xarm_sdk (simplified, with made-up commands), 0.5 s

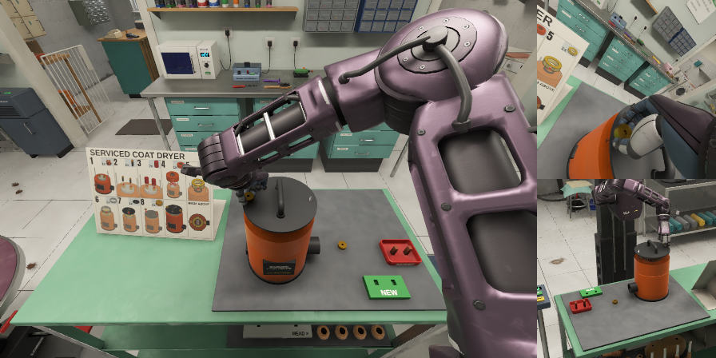R 493 14 281, -1 0 -100, 91 -42 -1, 18, tips 15 24 104, 21 55 105, 5 56 105, -9 36 47, -18 35 43. Base. Camera 135 -7 653, 75 -6 -66, -8 -100 0
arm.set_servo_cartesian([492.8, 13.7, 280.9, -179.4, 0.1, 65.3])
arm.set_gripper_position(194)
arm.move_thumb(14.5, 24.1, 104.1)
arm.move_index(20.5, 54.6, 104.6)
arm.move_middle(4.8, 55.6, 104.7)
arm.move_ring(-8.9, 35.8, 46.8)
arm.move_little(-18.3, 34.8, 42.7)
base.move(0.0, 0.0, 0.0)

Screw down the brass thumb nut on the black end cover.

arm.set_servo_cartesian([492.9, 14.1, 281.0, -179.9, 0.5, 37.7])
arm.set_gripper_position(290)
arm.move_thumb(14.4, 18.5, 104.3)
arm.move_index(20.3, 60.1, 104.7)
arm.move_middle(5.1, 61.1, 104.7)
arm.move_ring(-9.1, 36.0, 46.4)
arm.move_little(-17.7, 34.0, 43.4)
base.move(-0.1, 0.0, 0.0)
